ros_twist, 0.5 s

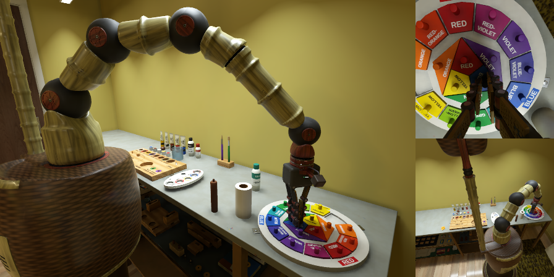R 385 -600 39, 1 0 -100, -71 71 -1, 10. Base. Camera -225 -706 446, 79 57 -25, 58 -81 -3

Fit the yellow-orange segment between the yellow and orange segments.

twist: {linear: {x: 0.002, y: 0.006, z: 0.039}, angular: {x: 0.00, y: 0.00, z: 0.00}}
gripper: {position: 0.024}
cmd_vel: {linear: {x: 0.000, y: 0.000}, angular: {z: 0.000}}
